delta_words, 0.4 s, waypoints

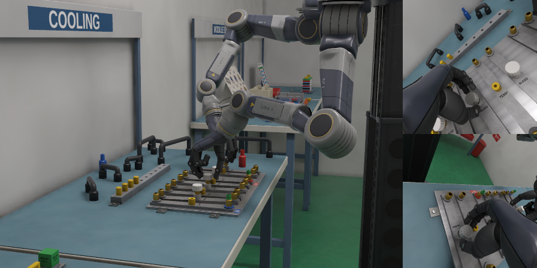R 79 383 1710, -1 100 -1, 47 0 -88, 31, tips 15 24 124, 24 69 125, 7 69 125, -10 40 66, -21 39 59. L 20 382 1493, 1 100 0, 93 0 -36, 30, tips 15 -24 124, 24 -70 126, 6 -69 125, -10 -41 65, -22 -39 59. Base. Camera 440, 0 18 98, 100 0 0

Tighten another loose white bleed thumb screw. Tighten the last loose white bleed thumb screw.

R down 1 away 2 tipaway 1 ccw 28t500500500i500500500r500500500l500500500 L down 1 near 1 tipnear 1 ccw 29 open 1t500500500i500500500m500500500r500500499l500500500 B500500500
